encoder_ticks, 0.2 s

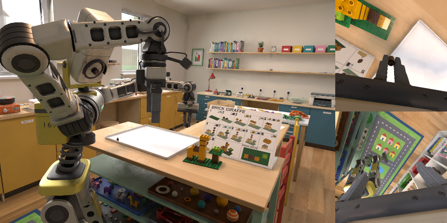R joints 18 134 5 107 138 -99 15, 279 -373 382, 0 0 -100, 0 -100 0, 110. L joints 105 32 -103 71 -77 90 -76, 545 208 183, 0 1 -100, -91 40 0, 15. Torso joints 452. Base. Camera 207 -957 514, 19 96 -21, 98 -18 4
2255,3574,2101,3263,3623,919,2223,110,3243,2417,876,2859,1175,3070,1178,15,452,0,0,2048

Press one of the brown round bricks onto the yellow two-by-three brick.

2255,3574,2101,3262,3624,918,2222,110,3233,2300,896,2740,1184,3090,1115,0,452,0,0,2048
